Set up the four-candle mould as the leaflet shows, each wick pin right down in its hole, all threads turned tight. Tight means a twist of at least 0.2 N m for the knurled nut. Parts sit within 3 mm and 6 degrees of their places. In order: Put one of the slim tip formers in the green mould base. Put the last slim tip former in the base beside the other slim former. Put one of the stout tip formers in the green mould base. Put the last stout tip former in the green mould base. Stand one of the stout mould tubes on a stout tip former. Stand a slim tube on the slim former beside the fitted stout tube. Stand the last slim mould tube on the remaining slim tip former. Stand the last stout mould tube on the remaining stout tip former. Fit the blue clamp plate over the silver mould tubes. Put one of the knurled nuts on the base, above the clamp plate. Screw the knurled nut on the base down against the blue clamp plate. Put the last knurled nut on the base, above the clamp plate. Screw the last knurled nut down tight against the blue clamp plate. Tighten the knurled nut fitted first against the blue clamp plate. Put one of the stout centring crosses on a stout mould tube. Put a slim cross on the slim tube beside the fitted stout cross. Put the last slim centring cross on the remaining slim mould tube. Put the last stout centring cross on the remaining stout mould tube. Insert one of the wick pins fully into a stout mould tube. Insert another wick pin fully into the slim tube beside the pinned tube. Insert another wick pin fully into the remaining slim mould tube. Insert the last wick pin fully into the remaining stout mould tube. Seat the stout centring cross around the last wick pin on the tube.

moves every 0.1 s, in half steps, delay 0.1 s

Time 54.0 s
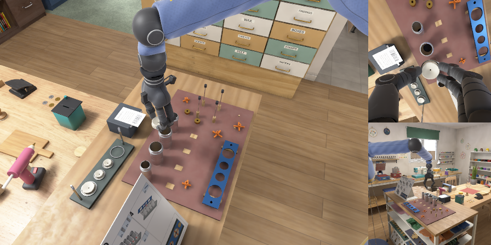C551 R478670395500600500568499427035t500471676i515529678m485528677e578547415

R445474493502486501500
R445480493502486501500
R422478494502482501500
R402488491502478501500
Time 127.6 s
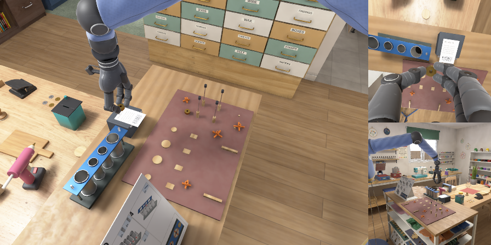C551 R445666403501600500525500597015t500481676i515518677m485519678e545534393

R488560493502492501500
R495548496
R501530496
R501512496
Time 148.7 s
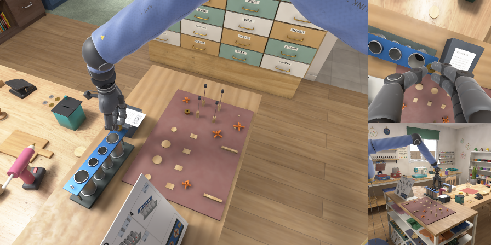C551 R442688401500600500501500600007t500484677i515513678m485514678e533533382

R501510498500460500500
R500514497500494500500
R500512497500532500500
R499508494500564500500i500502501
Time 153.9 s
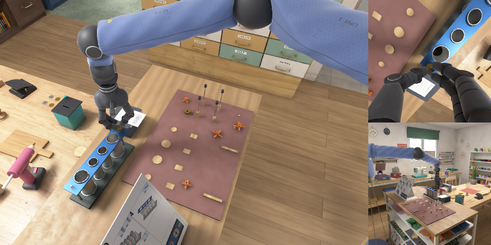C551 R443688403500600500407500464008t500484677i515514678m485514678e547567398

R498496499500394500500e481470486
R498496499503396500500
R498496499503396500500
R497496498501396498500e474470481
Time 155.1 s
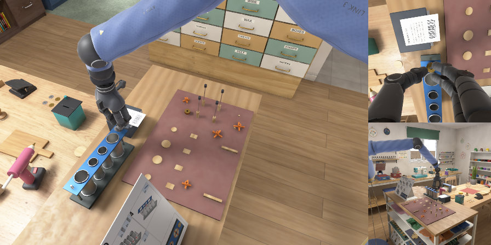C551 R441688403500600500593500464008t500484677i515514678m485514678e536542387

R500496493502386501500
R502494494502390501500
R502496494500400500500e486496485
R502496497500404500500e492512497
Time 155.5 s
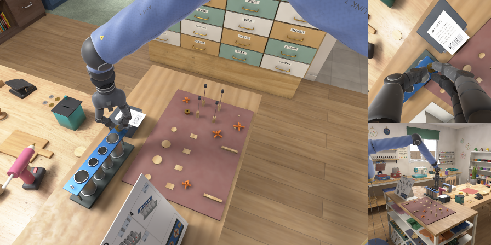C551 R441687402500600500591500542008t500484677i515515678m485514678e532534382

R504498495500404500500e497512500
R504498495502404501500e496510499
R502498494502404501500e496512499
R502496494503404500500e496512499
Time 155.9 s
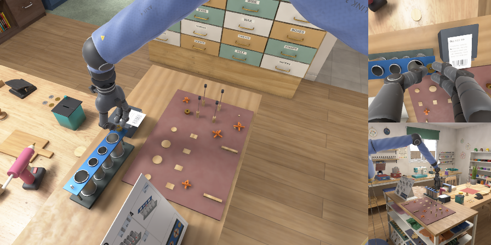C551 R442688402500600500542501591008t500484677i515515678m485514678e532534382

R504498495503410500500e496512499
R502502497500420500500e496514499
R501508498500444500500e494524501
R501514498500474500500
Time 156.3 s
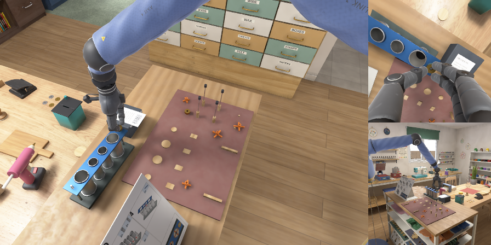C551 R442688401500600500486500599008t500484677i515515678m485514678e533534382

R502516497500512500500
R501510496500548500500
R499508494498580499500
R499508494497602500500m500502502
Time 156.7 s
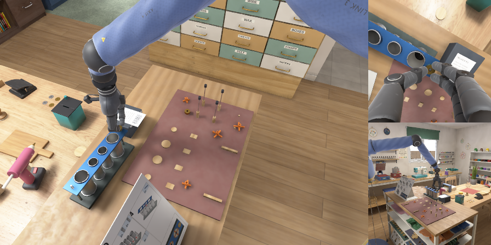C551 R442689402500600500515500599007t500484677i515515678m485513677e534539385

R498508496499614502500
R498508496499618502500m500502502
R498510496497616500500
R498510496497614500500
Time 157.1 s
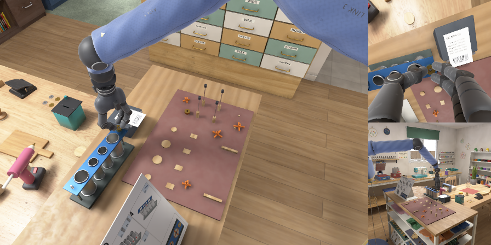C551 R442689402500600500583500556007t500484677i515515678m485514677e538549390

R500510497499612502500
R500510497499612502500
R500510497499614502500
R501510498499614502500i500499500e509550512
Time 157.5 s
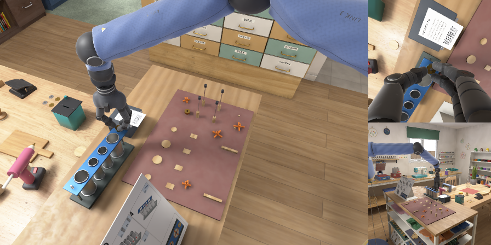C551 R441689403500600499598500479008t500484677i515515678m485514677e542559394

R501510498500614500500
R501508498500610500500i500498499m500503503
R501508498500608500500
R503508500502608501500
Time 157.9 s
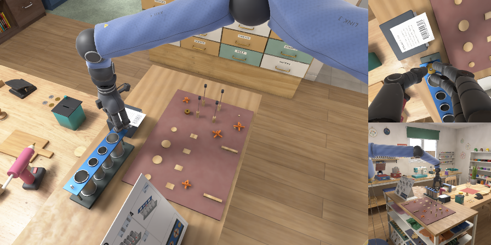C551 R442689403500600499552499415007t500484677i515516679m485513677e544567396

R502508497502606501500i500497499m500504503
R502510497500606500500e506538499
R504508498500604500500i500496499
R504508498500604500500m500507504
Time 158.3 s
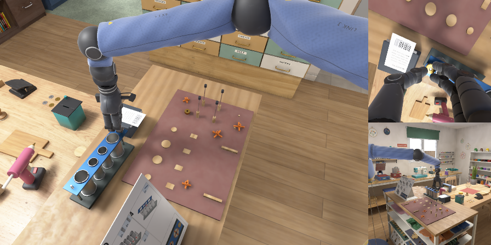C551 R443689403499600500479499402006t500484677i515515678m485511677e547573398

R502508497500604500500
R502508497498604499500m500508504
R504508495498604499500m500509504
R504508495500604497500m500510504e497532490
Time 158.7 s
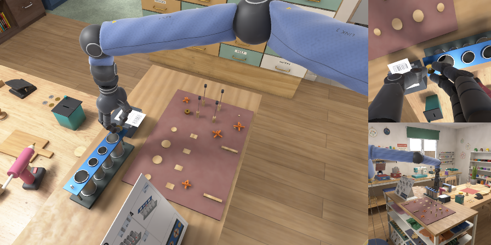C551 R443689403499600499418499442005t500484677i515514678m485511678e549580399

R504510495500604497500i500498499m500510504e493526490
R502510497500602497500m500510504
R504510495498602499500m500511504
R504510495498604499500
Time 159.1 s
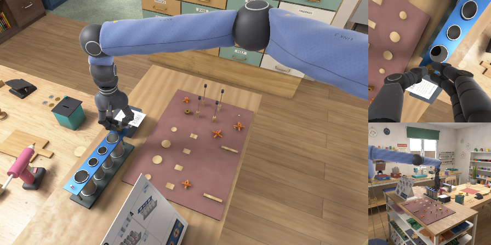C551 R443689402499600500401499512005t500484677i515512677m485512678e549585398

R502510497498604499500i500501500m500511504e493526490
R502510497498600499500e492516491
R502510497498596499500i500502501m500511504e489510492
R502510497498590499500e489490494
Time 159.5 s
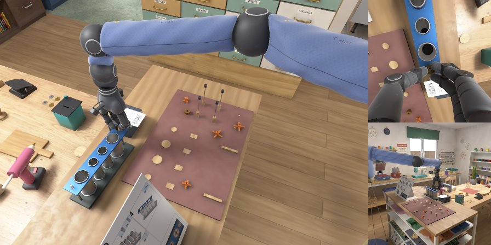C551 R443689402499600500434499575006t500484677i515513678m485513677e549587397

R502510497498576499500e488476496
R502510497500548500500e490482497
Rm500511505
hold
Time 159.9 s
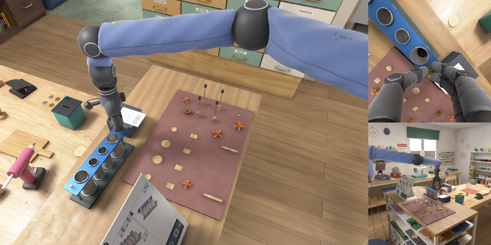C551 R442689402499600501465499594007t500484677i515514678m485514677e548582398

hold
R504498498m500511505
R504488498498498499500e498482499
R504488498498472499500e488450499
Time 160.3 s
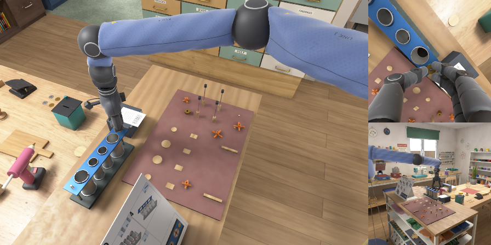C551 R443689402500600500462500593012t500484677i515514678m485523682e549581398

R501488496500444500500m500496498e481422496
R504490495500418500500m500491496e480426493
R504492498500406500500e487450490
R503496500500398500500m500495498e486472492
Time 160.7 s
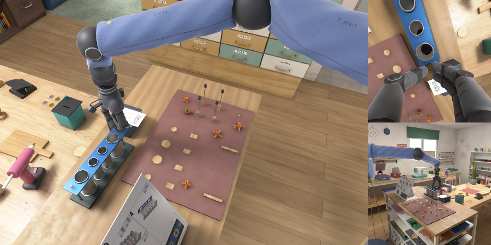C551 R443688402500600500421500561008t500484677i515514678m485516679e546566398

R500496503500396500500
R502498501500402500500
R500494500502408501500
R501498498502412501500
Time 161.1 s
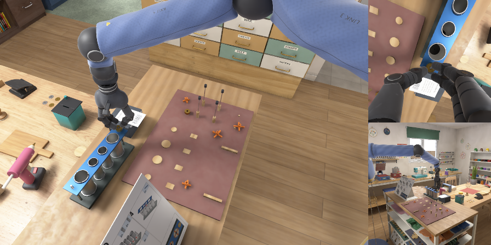C551 R443688403500600500400500492007t500484677i515514678m485514678e545560397

R500496497501406498500
R498496499501398498500
R497496498502394501500e477468480
R500498500502394501500
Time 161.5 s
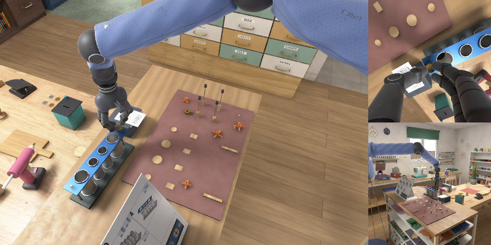C551 R443688403500600500431500428007t500484677i515514678m485514678e542553395

R498496499502390501500
R497498498503392500500
R498498499503406500500e480492483
R498502496500422500500e489508492
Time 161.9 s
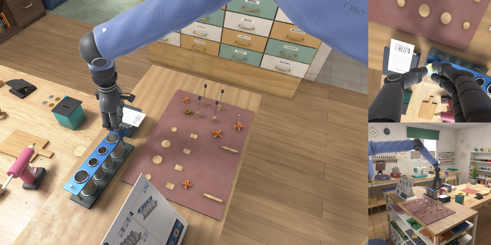C551 R442688403500600500501500400007t500484677i515514678m485514678e539546391

R500512497500454500500
R501518498
R502512497500522500500
R502510497500556500500
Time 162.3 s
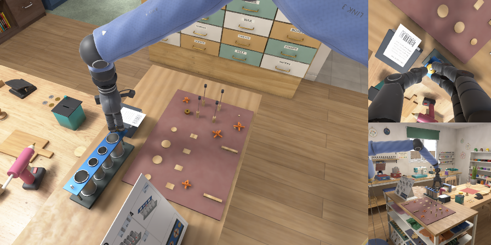C551 R442689403500600499515499401006t500484677i515512677m485513677e539548391

R504510498500586500500m500501501
R504510498500606500500
R504510498500612500500i500504502
R504510498500612500500
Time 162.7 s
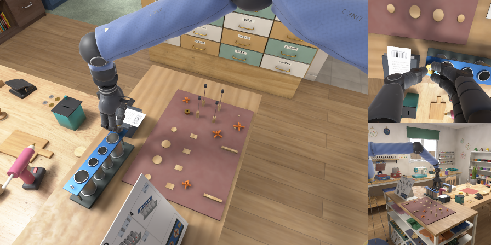C551 R443690403499600499448499414005t500484677i515512677m485513677e543558395

R505510496500608500500m500503502e505546504
R504508495500610497500i500505503e502542501
R504510495500610497500e502546501
R505510494500610500500i500505502e506552502
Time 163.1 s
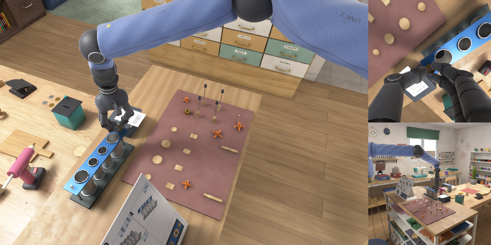C551 R443690402499600500403499476005t500484677i515511677m485513677e545565397

R504510495498608499500i500507503m500504503e506546499
R504510495498608499500i500507503e498546496
R503510492500604497500e498548493
R502510494498604499500i500507503m500505502e495544494
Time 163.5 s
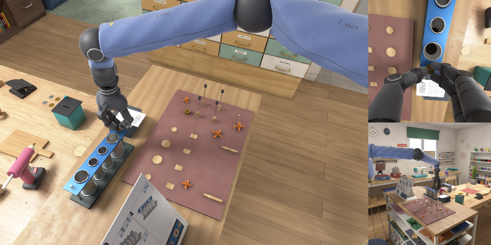C551 R443689402499600500414499550006t500484677i515513678m485513678e548572399

R502512494498600499500e493532492
R502512494498590499500i500502501e492514491
R502510494498570499500i500497498e489512492
R502508494498540499500i500496498m500504503e496514492
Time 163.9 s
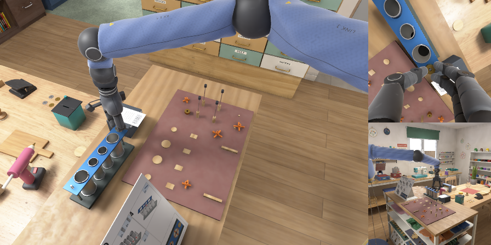C551 R442690402499600501460499591009t500484677i515517680m485514677e547574398

Re495514494
Rm500504503
Rm500504503
R504504495497502500500t500494500i500505500m500511503
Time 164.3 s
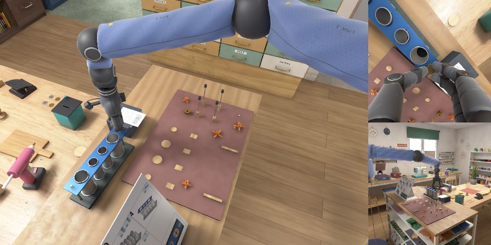C551 R443690402500600501465499594008t500484677i515515678m485514678e547575398

R504486495t500486500i500514500m500521503
R507464500498498499500t500484500i500516500m500525502e497464500
R516440509500486500500m500515500e506436509
R531432516500470500500m500502498e526448519
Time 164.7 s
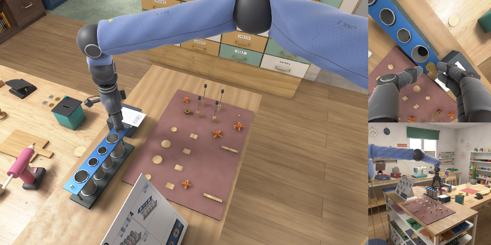C551 R444683403500600500461499592042t500469677i515530678m485536680e549567400

R553450530500450500500m500496499e543472533
R567468543500432500500m500496499
R573488550498424499500
R571498549500422497500
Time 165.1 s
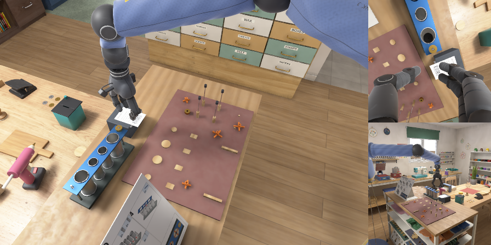C551 R457676411499600500424499565042t500467677i515532679m485532678e562560408

R569506547501422498500
R566506545501420498500e550476523
R567508543501420498500e547476521
R566506542501420498500e544482518
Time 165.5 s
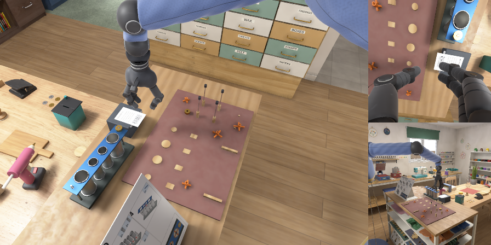C551 R471679422500600500401500512042t500467677i515532679m485532678e574555414

R565506544500420500500e541480516
R564512541500420500500
R565508544501418498500
R566510545501420498500
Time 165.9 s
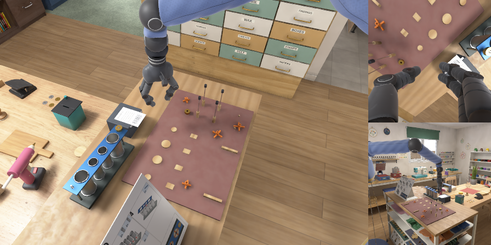C551 R485681432500600500411500454042t500467677i515532679m485532678e584550417

R565512544501420498500e536482509
R566518545502420501500e536486509
R567528543502420501500e531494509
R565542544500422500500e530516510
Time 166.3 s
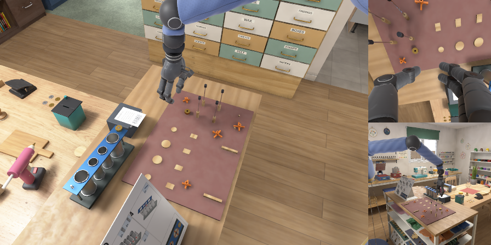C551 R499686442499600500452500412042t500467677i515532679m485532678e593546420

R558560539501422498500e530550513
R549574532503432500500e526564512
R533582520503458500500e516580509
R514574508502482501500
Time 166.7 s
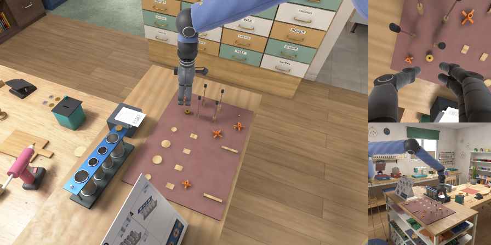C551 R509701450500600500497500400042t500467677i515532678m485532678e599557422

R506554499
R500528497
R501512496
hold
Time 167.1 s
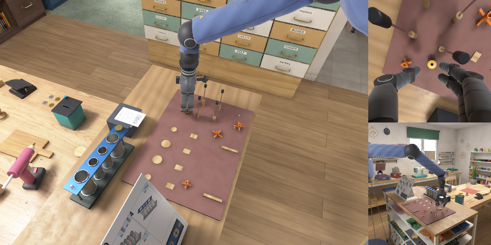C551 R510710450500600500499500400042t500467677i515532678m485532678e598563422

hold
hold
R504510495
R506522492
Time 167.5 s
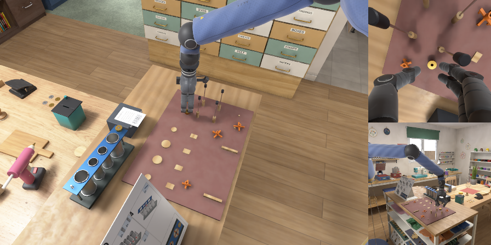C551 R510710450499600500499500400042t500467677i515532678m485532678e598564422

R507530490
R505530494
R504524495
R501514496501500498500
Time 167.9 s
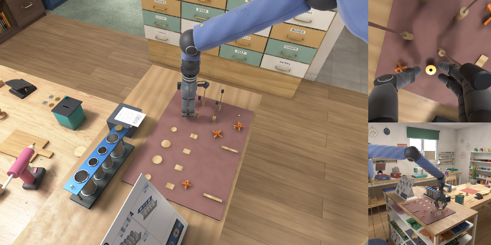C551 R511717449500600500499500400042t500467677i515532678m485532678e598568422

hold
R500500497
hold
hold
Rt500505500i500495500m500495500
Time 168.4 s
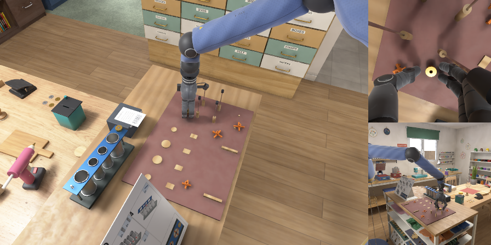C551 R511718449500600500499500400042t500467677i515532678m485532678e597569422

Rt500513500i500487500m500487500
Rt500513500i500487500m500487500
Rt500512500i500487500m500487500
Rt500503499i500497499m500497499
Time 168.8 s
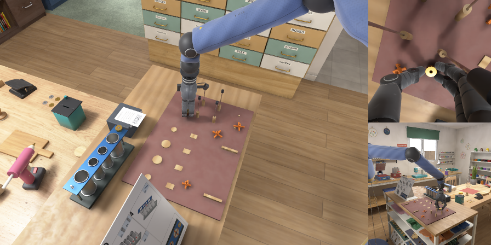C551 R511718449500600500499500400017t500480677i515519679m485520679e597569422

Rt500507496i500495497m500494497
Rt500513494i500491496m500491496
Rt500514494i500490496m500489496
hold
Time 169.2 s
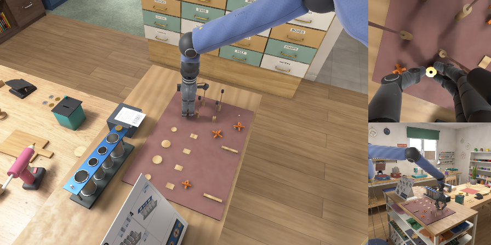C551 R511719449500600500499500400015t500481676i515518678m485520678e597569422

Rt500513495i500490497m500488496
hold
hold
R501476496
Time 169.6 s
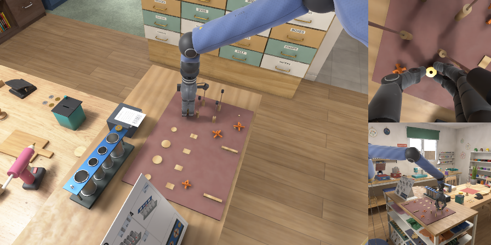C551 R511718449500600500499500400014t500481676i515517678m485519678e597569422

R499454494
R494424491500496500500
R484406481500488500500e498446499
R468396463500468500500e484432495
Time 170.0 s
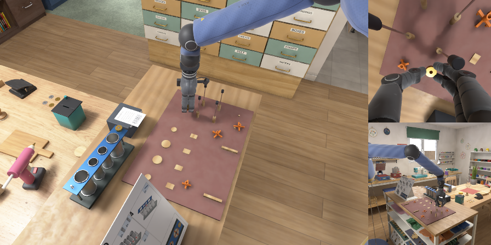C551 R510705448500600500503500400014t500481676i515517678m485519678e600560423

R451398443498448499500
R435414426500436497500e455462486
R424426415501428498500e449476484
R419444409498424499500e430474477
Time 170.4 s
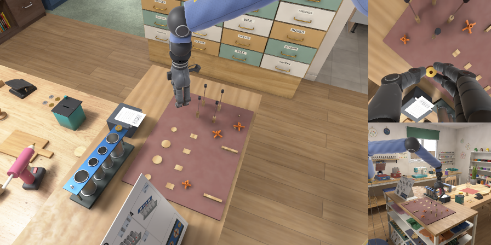C551 R497687433500600501546501411014t500481676i515517678m485519678e593549420

R417454407498422499500e417464470
R418464406500422500500e415466466
R420470407500422500500e413470462
R420472410500422500500
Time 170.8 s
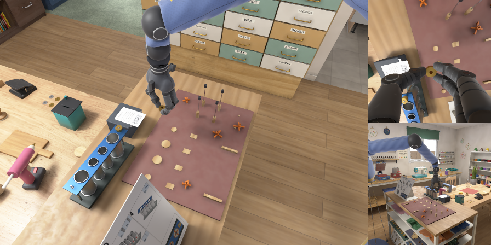C551 R480679414500600500587500450014t500481676i515517678m485519678e576540413

R422472408500420500500e422496464
R424474412500422500500e428500463
R424476412500422500500e419492454
R424476412500422500500e418476446
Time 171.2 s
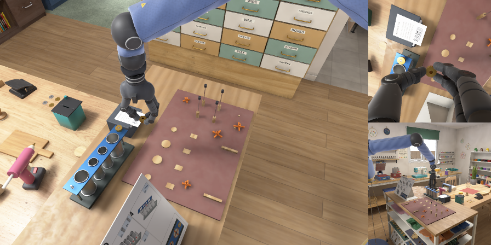C551 R463675396500600500600500506014t500481676i515517678m485519678e560537404

R423474409500420500500
R422472408500420500500
R422474411502422501500
R419472409500422503500e424494435
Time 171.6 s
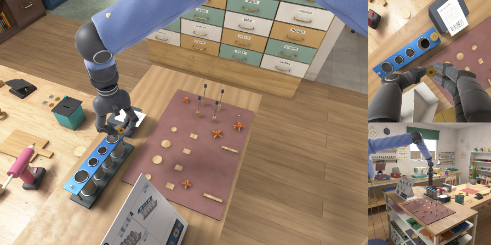C551 R447670377501600500579499561014t500481676i515517678m485519678e542530390

R418472406499422502500e425504433
R418474403500422500500
R415474403502424501500
R415480403502430501500
